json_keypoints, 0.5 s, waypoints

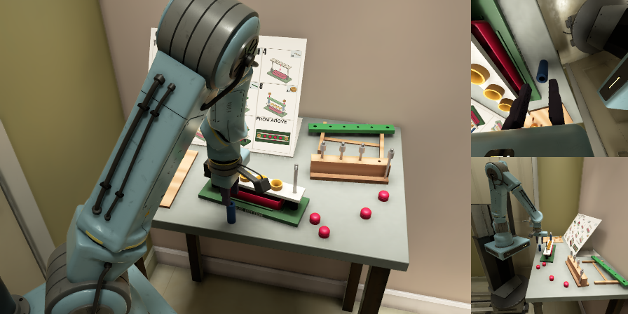R 400 87 81, 0 0 -100, -92 -40 0, 30. Base. Camera -27 -457 736, 50 60 -62, 75 -66 -3
{"arm": {"points": [400.6, 87.8, 200.8, 423.3, 97.3, 80.7, 377.7, 77.6, 80.8]}, "base": [0.0, 0.0, 0.000]}

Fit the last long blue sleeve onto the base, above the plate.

{"arm": {"points": [403.5, 88.1, 168.5, 426.2, 97.8, 48.5, 380.8, 77.8, 48.5]}, "base": [-0.1, -0.1, 0.000]}
